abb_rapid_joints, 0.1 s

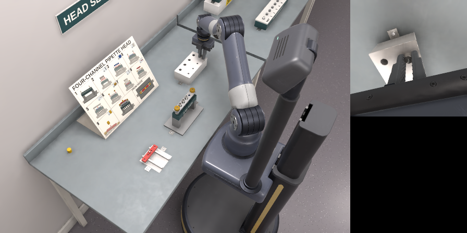R joints 43 58 58 0 65 -132, 488 -396 78, 0 0 -100, -100 1 0, 14. Torso joints 549. Base. Camera -111 793 1262, 33 -51 -79, -84 -55 1
MoveAbsJ [42.7,57.9,57.5,-0.2,64.7,-132.0], vmax, fine, tool0;
g_MoveTo 14.3;
Set_torso [549.3];
Set_base [0.0,0.0,0.0];

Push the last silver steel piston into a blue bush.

MoveAbsJ [42.7,56.4,57.1,-0.3,66.6,-132.0], vmax, fine, tool0;
g_MoveTo 0.3;
